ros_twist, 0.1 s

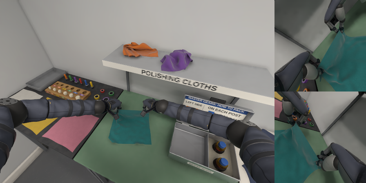R 633 -60 76, 13 6 -99, 89 43 14, 0, tips 17 43 124, 26 50 126, 6 45 124, -10 43 56, -22 41 51. L 633 132 76, 18 2 -98, -82 55 -14, 0, tips 16 -45 124, 26 -50 126, 5 -48 125, -10 -43 56, -22 -42 51. Head 0 43. Camera 133 0 721, 73 0 -68, 0 -100 0

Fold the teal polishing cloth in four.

right_twist: {linear: {x: -0.083, y: 0.000, z: 0.058}, angular: {x: 0.04, y: -0.06, z: -0.09}}
right_gripper: {position: 0.000}
right_thumb: {thumb_x: 0.000, thumb_y: 0.000, thumb_z: 0.000}
right_index: {index_x: 0.000, index_y: 0.000, index_z: 0.000}
right_middle: {middle_x: 0.000, middle_y: 0.000, middle_z: 0.000}
right_ring: {ring_x: 0.000, ring_y: 0.000, ring_z: 0.000}
right_little: {little_x: 0.000, little_y: 0.000, little_z: 0.000}
left_twist: {linear: {x: -0.077, y: 0.001, z: 0.061}, angular: {x: -0.07, y: -0.01, z: 0.04}}
left_gripper: {position: 0.000}
left_thumb: {thumb_x: 0.000, thumb_y: 0.000, thumb_z: 0.000}
left_index: {index_x: 0.000, index_y: 0.000, index_z: 0.000}
left_middle: {middle_x: 0.000, middle_y: 0.000, middle_z: 0.000}
left_ring: {ring_x: 0.000, ring_y: 0.000, ring_z: 0.000}
left_little: {little_x: 0.000, little_y: 0.000, little_z: 0.000}
head: {pan: 0.00, tilt: 0.00}
